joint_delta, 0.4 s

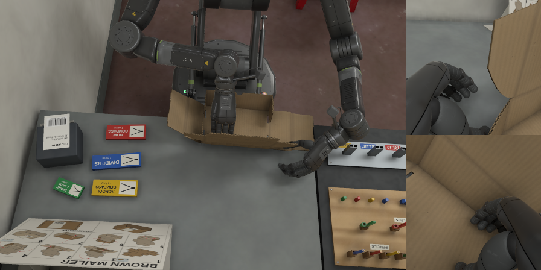R joints 72 24 -83 106 31 -86 79, 499 -22 767, 0 0 -100, 100 3 0, 61, tips 16 11 125, 21 89 125, 5 86 125, -12 90 122, -28 92 108. L joints 44 26 -18 69 84 -63 0, 610 157 794, -15 -77 -62, -97 24 -7, 53, tips 15 -13 124, 21 -82 126, 4 -81 125, -12 -81 122, -27 -84 109. Torso joints 210. Base. Camera 1062 -107 1920, -41 1 -91, -4 100 3

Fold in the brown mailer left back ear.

R493501492497493505502507t500494500i500500500m500502501r500500500l500501500 L411485541580533547567501t500501500i500500500m500500500r500500500l500500500 B500500500
